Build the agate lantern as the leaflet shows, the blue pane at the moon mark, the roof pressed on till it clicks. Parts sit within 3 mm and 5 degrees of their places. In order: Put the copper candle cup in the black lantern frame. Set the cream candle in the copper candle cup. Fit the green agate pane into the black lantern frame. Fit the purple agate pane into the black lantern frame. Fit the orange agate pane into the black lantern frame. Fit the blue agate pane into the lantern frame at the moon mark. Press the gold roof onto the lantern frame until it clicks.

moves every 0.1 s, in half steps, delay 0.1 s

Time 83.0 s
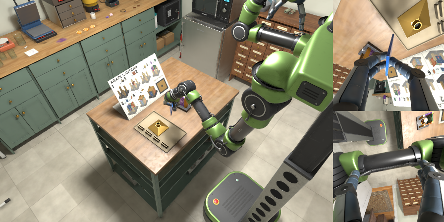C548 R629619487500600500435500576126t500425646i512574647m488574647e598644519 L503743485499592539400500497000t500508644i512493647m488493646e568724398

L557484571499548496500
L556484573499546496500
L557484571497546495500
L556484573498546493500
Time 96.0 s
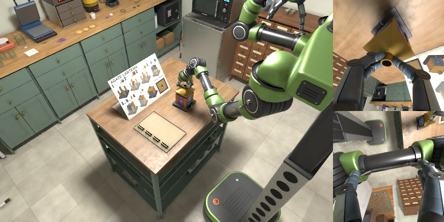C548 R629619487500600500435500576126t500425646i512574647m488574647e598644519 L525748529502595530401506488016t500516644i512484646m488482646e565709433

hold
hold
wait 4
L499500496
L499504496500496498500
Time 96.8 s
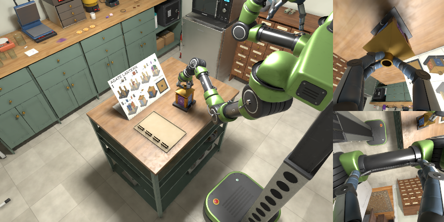C548 R629619487500600500435500576126t500425646i512574647m488574647e598644519 L525749529502595530401506488016t500516644i512484646m488482646e565709433

L499508494499494498500
L501510494499494498500
L501512496
L501512496t500476488i500522490m500524489
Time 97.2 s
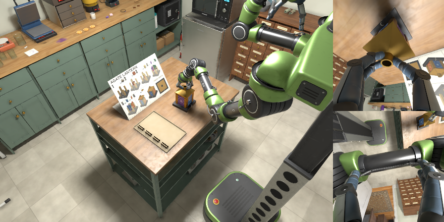C548 R629619487500600500435500576126t500425646i512574647m488574647e598644519 L525750529503596529401507485016t500516644i512484646m488482646e565709433

L500512498
L500512498
L500512498
L501512496
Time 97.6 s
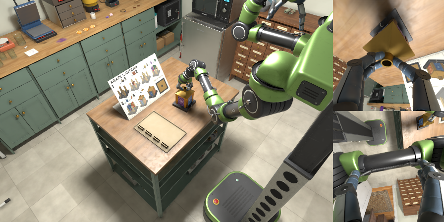C548 R629619487500600500435500576126t500425646i512574647m488574647e598644519 L525753529503596529401507485016t500516644i512484646m488482646e565709433

L501510496
L501510496
L501510496
hold
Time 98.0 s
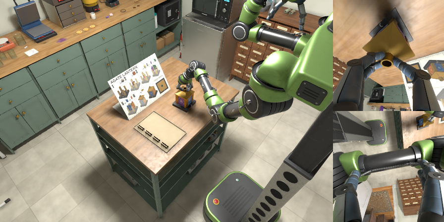C548 R629619487500600500435500576126t500425646i512574647m488574647e598644519 L525754529503596529401507485016t500516644i512484645m488482646e565709433

hold
L501506496
Lt500482492i500516493m500518493
L501506496500500500500t500494498i500506498m500506498
Lt500501500i500499500m500499500
Lt500502500i500498500m500498500
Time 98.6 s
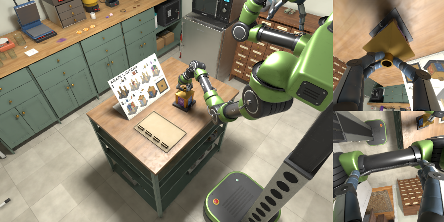C548 R629619487500600500435500576126t500425646i512574647m488574647e598644519 L525754529502595530401507485017t500517644i512483646m488482646e565709433

Lt500503500i500497500m500497500
L500502498t500504500i500496500m500497500
Lt500509501i500492500m500493500
Lt500511502i500491501
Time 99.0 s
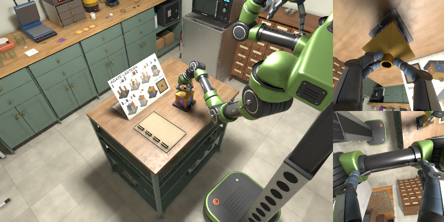C548 R629619487500600500435500576126t500425646i512574647m488574647e598644519 L524754529502595530401507485024t500520643i512480646m488478646e565709432

Lt500511502i500494501m500496500
Lt500508502i500498501
Lt500501500
L501492496t500498500
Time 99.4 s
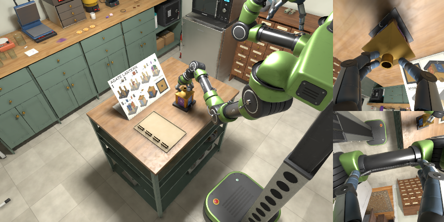C548 R629619487500600500435500576126t500425646i512574647m488574647e598644519 L524755529503596529401507485042t500532646i512473647m488473646e565709432

L501482496t500502500i500494500m500494501
L501458494t500511500i500487500m500486500
L504434491504500501500i500487500m500487500
L510416476508500502500
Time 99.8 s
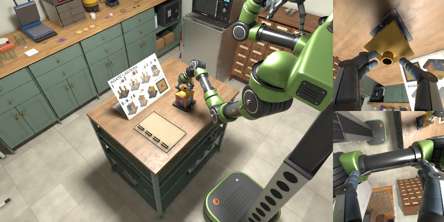C548 R629619487500600500435500576126t500425646i512574647m488574647e598644519 L525750528503595530401507485053t500536646i512466647m488466647e565709432

L517410455511500505500
L528416428513500505500
L534428409513500505500
L537450408511500505500
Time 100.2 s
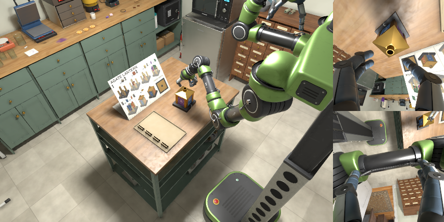C548 R629619487500600500435500576126t500425646i512574647m488574647e598644519 L528736521500593536401506485064t500541646i512460647m488460646e567713427

L532474419
L521496445504500501500
L511508470
L505510487
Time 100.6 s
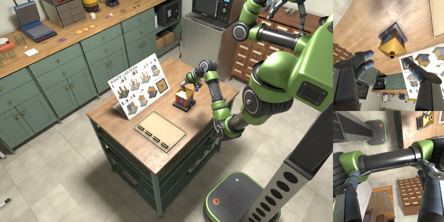C548 R629619487500600500435500576126t500425646i512574647m488574647e598644519 L532731508498591540401505485064t500541646i512460647m488460646e571719415

hold
hold
hold
hold
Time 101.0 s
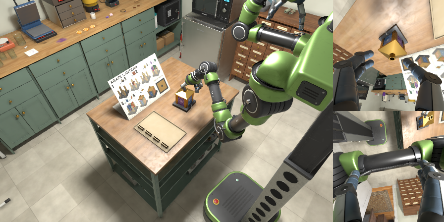C548 R629619487500600500435500576126t500425646i512574647m488574647e598644519 L533733508499591540401505485064t500541646i512460647m488460646e572720413

L500498498
hold
hold
hold
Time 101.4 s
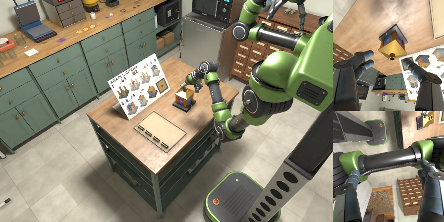C548 R629619487500600500435500576126t500425646i512574647m488574647e598644519 L533733508499591540401505485064t500541646i512460647m488460646e572720413

hold
hold
hold
hold
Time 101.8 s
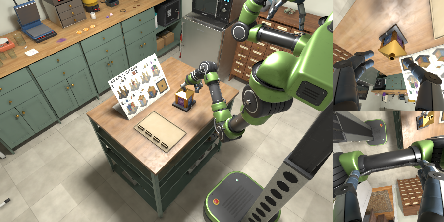C548 R629619487500600500435500576126t500425646i512574647m488574647e598644519 L533733508499592540401505485064t500541646i512460647m488460646e571720413

done
